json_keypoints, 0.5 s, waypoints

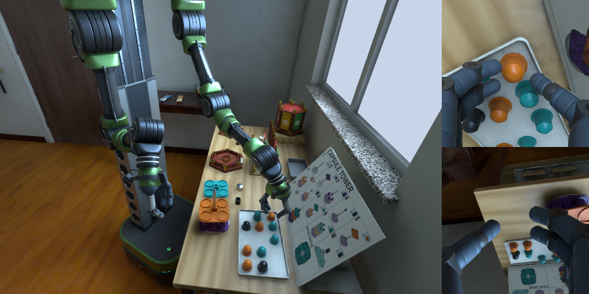R 416 -348 201, 19 8 -98, -41 91 0, 31, tips 0 -25 145, 12 23 146, -12 23 146. L 667 -30 45, 0 0 -100, 100 -7 0, 30, tips 0 25 145, 12 -23 146, -12 -23 147. Base. Camera 809 -675 722, -44 73 -53, 85 53 3
{"right": {"points": [393.0, -358.5, 318.2, 426.0, -371.4, 200.8, 405.0, -325.4, 200.8], "thumb": [0.0, -24.8, 145.4], "index": [11.5, 22.8, 146.5], "middle": [-11.5, 23.0, 146.2]}, "left": {"points": [667.2, -30.6, 164.6, 692.0, -32.2, 44.6, 641.9, -28.6, 44.7], "thumb": [0.0, 24.5, 145.5], "index": [11.5, -22.9, 146.4], "middle": [-11.5, -22.7, 146.6]}, "base": [0.0, 0.0, 0.000]}

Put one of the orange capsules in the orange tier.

{"right": {"points": [393.0, -358.7, 318.1, 426.0, -371.5, 200.7, 405.0, -325.4, 200.7], "index": [11.5, 22.9, 146.4], "middle": [-11.5, 23.1, 146.1]}, "left": {"points": [666.6, -30.3, 149.5, 690.6, -31.9, 29.5, 642.4, -28.4, 29.5], "thumb": [0.0, 22.4, 145.4], "index": [11.5, -21.1, 146.4], "middle": [-11.5, -20.9, 146.6]}, "base": [0.1, 0.0, 0.000]}
